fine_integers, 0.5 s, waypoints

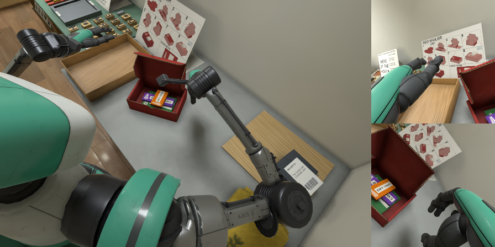R 478 -180 222, 8 2 -100, 97 23 8, 40, tips 15 19 124, 24 74 125, 6 75 125, -10 40 66, -22 39 59. L 511 176 268, 35 -23 -91, -93 -11 -34, 34, tips 67 -92 83, 27 -136 104, 5 -145 111, -17 -121 115, -37 -92 104. Base. Camera 47 -263 734, 51 12 -85, 30 -95 4
47804,-18002,22197,19119,24262,1039,4010,1475,1918,12417,2402,7399,12488,616,7456,12519,-991,4017,6568,-2154,3916,5922,51099,17571,26770,-21883,20462,-6566,3384,6734,-9165,8307,2666,-13636,10403,519,-14463,11123,-1683,-12097,11507,-3744,-9150,10411,0,0,0

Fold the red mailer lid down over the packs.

47806,-17998,22199,19113,24256,1039,4471,1475,1318,12517,2202,8199,12688,616,6756,12219,-996,4071,6587,-2082,3908,5924,51084,17579,26766,-21880,20459,-6563,2964,5581,-10329,7543,2666,-14336,9703,469,-15274,10255,-1713,-14392,9801,-4014,-12224,8520,19,9,1
